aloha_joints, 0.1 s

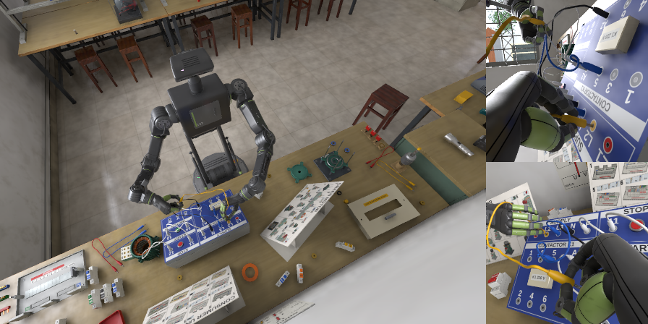R joints 6 32 27 106 88 -83 19, 433 -292 975, -1 86 -50, 100 4 5, 0, tips 17 36 106, 19 56 107, 6 45 63, -10 43 56, -22 42 50. L joints 65 6 -55 57 100 -56 -115, 606 -121 961, 57 -53 -63, 61 79 -11, 1, tips 13 -39 123, 22 -58 127, 4 -53 124, -13 -49 122, -28 -51 109. Torso joints 412. Base. Camera 943 -153 2018, -47 19 -86, 44 90 -4
[1.131, 0.103, -0.963, 1.002, 1.754, -0.980, -2.005, 0.01, 0.013, -0.039, 0.123, 0.022, -0.058, 0.127, 0.004, -0.053, 0.124, -0.013, -0.049, 0.122, -0.028, -0.051, 0.109, 0.113, 0.552, 0.464, 1.851, 1.538, -1.457, 0.324, 0.00, 0.017, 0.036, 0.106, 0.019, 0.056, 0.107, 0.006, 0.045, 0.063, -0.010, 0.043, 0.056, -0.022, 0.042, 0.050, 0.412, 0.000, 0.000, 0.000]

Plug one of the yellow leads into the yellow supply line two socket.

[1.130, 0.105, -0.963, 1.006, 1.753, -0.980, -2.004, 0.00, 0.016, -0.052, 0.119, 0.021, -0.045, 0.123, 0.004, -0.050, 0.123, -0.013, -0.050, 0.122, -0.028, -0.052, 0.109, 0.113, 0.552, 0.464, 1.851, 1.538, -1.457, 0.324, 0.00, 0.019, 0.046, 0.101, 0.021, 0.047, 0.102, 0.006, 0.045, 0.063, -0.010, 0.042, 0.056, -0.021, 0.041, 0.051, 0.412, 0.000, 0.000, 0.000]
